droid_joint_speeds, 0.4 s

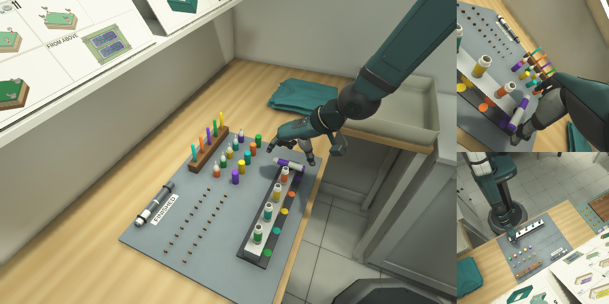R joints 8 35 125 -18 -13, 554 -59 893, 1 -14 -99, 100 5 1, 71, tips 15 -12 123, 15 105 124, 6 44 74. Torso joints 682. Camera 434 451 1383, 38 -62 -68, -87 -49 -4

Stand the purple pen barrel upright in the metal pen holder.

[0.05, 0.01, -0.18, 0.41, 0.57, 0.51, 0.000, 0.041, 0.004, 0.000, -0.046, 0.005, 0.000, 0.000, 0.000, 0.000]
